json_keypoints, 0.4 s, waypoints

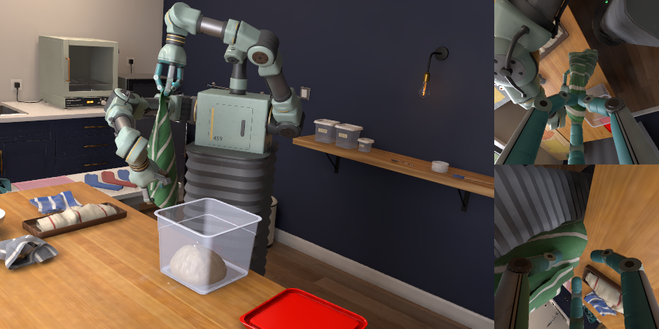R 467 -149 1065, -67 -1 -74, 52 -72 -46, 50, tips 0 -33 146, 29 16 147, -28 17 147. L 383 -150 1373, 14 -9 -99, -83 54 -17, 0, tips 0 8 144, 6 -1 143, -8 -5 144. Base. Camera 1901 460 1579, -95 -20 -25, -23 97 9
{"right": {"points": [547.8, -148.3, 1153.5, 449.1, -124.3, 1080.7, 485.4, -174.2, 1048.3], "thumb": [0.0, -32.8, 146.2], "index": [28.6, 16.3, 146.5], "middle": [-28.4, 16.6, 146.8]}, "left": {"points": [365.9, -139.4, 1491.8, 374.3, -144.4, 1371.8, 391.0, -155.4, 1375.1], "thumb": [0.0, 8.4, 144.1], "index": [6.3, -0.6, 143.2], "middle": [-8.3, -4.7, 144.0]}, "base": [0.0, 0.0, 0.000]}

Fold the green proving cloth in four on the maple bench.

{"right": {"points": [540.6, -162.0, 1153.3, 441.8, -138.1, 1080.6, 478.3, -188.0, 1048.1], "thumb": [0.0, -32.9, 146.2], "index": [28.1, 16.1, 146.4], "middle": [-28.2, 16.7, 146.8]}, "left": {"points": [365.9, -139.3, 1491.9, 374.5, -144.4, 1371.9, 391.0, -155.2, 1375.2], "thumb": [0.0, 0.9, 140.0], "index": [-4.6, 2.7, 137.0], "middle": [3.7, 2.3, 136.9]}, "base": [-0.2, 0.0, 0.000]}
